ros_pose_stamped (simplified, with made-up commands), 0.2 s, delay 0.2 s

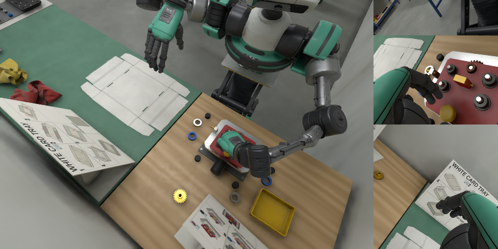R 463 -179 359, 0 0 -100, 100 0 0, 96, tips 15 -12 123, 21 106 124, 4 106 125, -13 107 122, -28 104 102. L 529 113 130, 0 0 -100, 64 77 0, 36, tips 15 -22 124, 24 -72 125, 6 -72 126, -10 -40 66, -21 -39 60. Base. Camera 833 103 766, -42 -24 -87, -54 84 3
right_pose: {position: {x: 0.4630, y: -0.1789, z: 0.3593}, orientation: {x: -0.708, y: -0.706, z: 0.001, w: 0.000}}
right_gripper: {position: 0.0960}
right_thumb: {thumb_x: 0.0150, thumb_y: -0.0120, thumb_z: 0.1231}
right_index: {index_x: 0.0211, index_y: 0.1057, index_z: 0.1242}
right_middle: {middle_x: 0.0039, middle_y: 0.1063, middle_z: 0.1253}
right_ring: {ring_x: -0.0125, ring_y: 0.1067, ring_z: 0.1216}
right_little: {little_x: -0.0281, little_y: 0.1044, little_z: 0.1022}
left_pose: {position: {x: 0.5287, y: 0.1130, z: 0.1303}, orientation: {x: -0.343, y: -0.939, z: -0.001, w: 0.001}}
left_gripper: {position: 0.0356}
left_thumb: {thumb_x: 0.0150, thumb_y: -0.0217, thumb_z: 0.1239}
left_index: {index_x: 0.0238, index_y: -0.0722, index_z: 0.1255}
left_middle: {middle_x: 0.0064, middle_y: -0.0723, middle_z: 0.1259}
left_ring: {ring_x: -0.0098, ring_y: -0.0401, ring_z: 0.0664}
left_little: {little_x: -0.0207, little_y: -0.0390, little_z: 0.0598}
base: {forward: 0.0000, left: 0.0000, turn_left: 0.000}

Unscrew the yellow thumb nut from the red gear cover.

right_pose: {position: {x: 0.4628, y: -0.1790, z: 0.3595}, orientation: {x: -0.708, y: -0.707, z: 0.000, w: 0.000}}
left_pose: {position: {x: 0.5284, y: 0.1125, z: 0.1121}, orientation: {x: -0.342, y: -0.940, z: -0.001, w: 0.001}}
left_gripper: {position: 0.0298}
left_thumb: {thumb_x: 0.0150, thumb_y: -0.0247, thumb_z: 0.1249}
left_index: {index_x: 0.0238, index_y: -0.0682, index_z: 0.1255}
left_middle: {middle_x: 0.0064, middle_y: -0.0673, middle_z: 0.1259}
left_ring: {ring_x: -0.0098, ring_y: -0.0401, ring_z: 0.0666}
left_little: {little_x: -0.0204, little_y: -0.0390, little_z: 0.0598}
